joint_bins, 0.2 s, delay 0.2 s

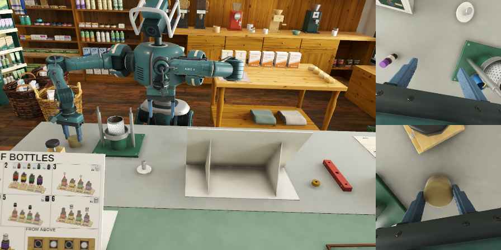R joints 92 53 -102 99 89 -80 46, 473 -266 44, 0 0 -100, 1 -100 0, 53. L joints 108 41 -93 109 105 -94 81, 418 147 197, 1 0 -100, 23 -97 0, 79. Torso joints 388. Base. Camera 1364 476 688, -86 -19 -47, -24 97 3

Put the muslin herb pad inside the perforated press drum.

136 132 134 135 134 117 131 99 128 128 128 128 128 128 128 184 128 128 128 128
